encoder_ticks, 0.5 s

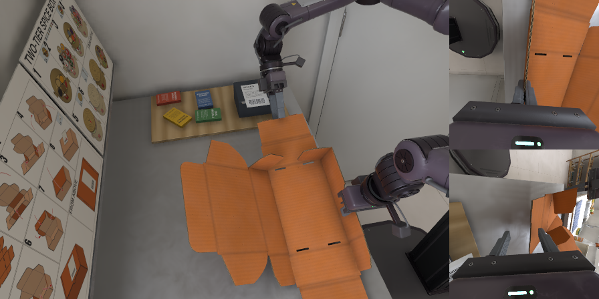R joints 92 67 -104 78 -67 47 106, 505 -317 979, 0 71 -71, 0 71 71, 60. L joints 108 28 -116 117 -53 -2 89, 424 18 951, 15 -24 -96, 99 4 14, 2. Torso joints 756. Base. Camera 748 373 1653, -7 -65 -75, -99 16 -5
3096,2809,868,2933,1287,2585,3257,60,3274,2362,727,3377,1445,2028,3057,2,756,0,0,2048

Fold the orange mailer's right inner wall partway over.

3068,2796,910,3059,1365,2481,3410,60,3255,2285,717,3361,1413,1961,3110,0,758,0,0,2048
